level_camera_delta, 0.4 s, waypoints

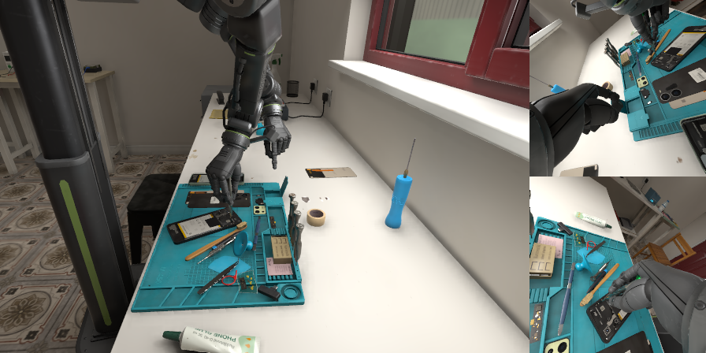R -71 350 580, 9 100 0, -58 5 -81, 1, tips 11 32 104, 20 47 106, 5 44 105, -8 34 52, -18 34 47. L 26 338 781, -6 100 -1, -38 -1 92, 0, tips 28 -65 79, 24 -89 104, 5 -33 54, -8 -32 49, -18 -31 46. Base. Camera 1180, 1 45 89, 100 -2 0

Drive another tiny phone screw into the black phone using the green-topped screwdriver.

R500503501501500499499t501504499i499496499m500500500r500500500l500500500 L500500500500500500500t500500500i500497498m500500500r500500500l500500500 B500500500
